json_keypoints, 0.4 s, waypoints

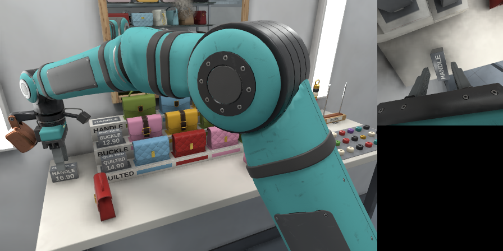R 800 421 55, -1 0 -100, -99 12 1, 46. Base. Camera 77 345 436, 84 -37 -40, -41 -91 -1
{"arm": {"points": [800.9, 421.3, 174.6, 832.8, 417.2, 54.3, 767.2, 425.0, 54.8]}, "base": [0.0, 0.0, 0.000]}

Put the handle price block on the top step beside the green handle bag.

{"arm": {"points": [800.4, 421.1, 153.8, 832.3, 417.1, 33.5, 766.7, 424.9, 34.0]}, "base": [-0.1, 0.0, 0.000]}
